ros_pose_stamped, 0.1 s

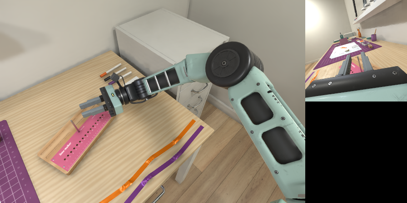R 871 6 881, 26 97 0, 97 -26 0, 30. Camera 452 60 1352, 47 -42 -78, -67 -74 -1
pose: {position: {x: 0.8708, y: 0.0062, z: 0.8809}, orientation: {x: -0.562, y: -0.429, z: -0.561, w: 0.430}}
gripper: {position: 0.0297}

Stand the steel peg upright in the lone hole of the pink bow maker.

pose: {position: {x: 0.8685, y: -0.0016, z: 0.9030}, orientation: {x: -0.562, y: -0.429, z: -0.560, w: 0.431}}
